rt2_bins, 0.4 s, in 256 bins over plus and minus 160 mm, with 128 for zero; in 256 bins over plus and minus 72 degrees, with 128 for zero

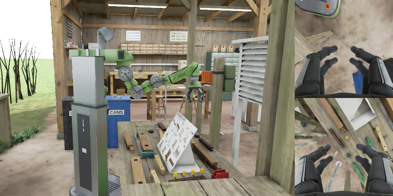R 348 -657 1034, -20 -15 -97, -17 98 -12, 64, tips 18 -40 147, 18 39 147, -18 39 147, -18 -39 147. L 367 340 777, 0 0 -100, -18 98 1, 32, tips 18 24 146, 18 -24 146, -18 -24 147, -18 24 147. Base. Camera -1293 -1358 1364, 81 56 -18, 57 -82 1

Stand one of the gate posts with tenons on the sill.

0 103 107 86 126 140 139 126 128 128 128 128 128 128 128 128 128 128 128 128 128 128 128 128 128 128 189 128 128 128 128 128 128 128 128 128 128 128 128 128 128 128
